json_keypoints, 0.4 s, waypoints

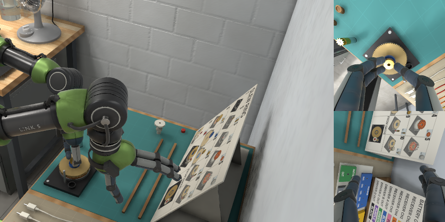R 639 -48 234, 59 19 -78, 75 23 62, 126, tips 0 -75 146, 12 74 147, -12 74 147. L 387 120 62, -2 1 -100, 59 -81 -2, 17, tips 0 18 144, 12 -17 147, -12 -15 146. Camera 736 -550 854, -11 77 -62, 97 23 11
{"right": {"points": [567.7, -70.8, 328.0, 584.4, -64.8, 188.6, 693.4, -30.6, 279.7], "thumb": [0.0, -74.9, 145.6], "index": [11.5, 73.7, 146.7], "middle": [-11.5, 73.7, 146.7]}, "left": {"points": [389.7, 118.6, 182.3, 398.4, 104.8, 61.9, 376.5, 134.9, 62.6], "thumb": [0.0, 18.1, 143.8], "index": [11.5, -16.9, 146.5], "middle": [-11.5, -15.5, 146.5]}}

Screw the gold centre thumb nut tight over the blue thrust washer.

{"right": {"points": [568.1, -70.4, 327.8, 584.8, -64.5, 188.4, 693.8, -30.2, 279.5], "index": [11.5, 73.6, 146.8], "middle": [-11.5, 73.6, 146.7]}, "left": {"points": [389.5, 120.5, 182.7, 402.3, 112.6, 62.8, 376.6, 127.7, 62.7], "thumb": [0.0, 13.6, 143.2], "index": [11.5, -10.4, 144.5], "middle": [-11.5, -8.9, 144.7]}}
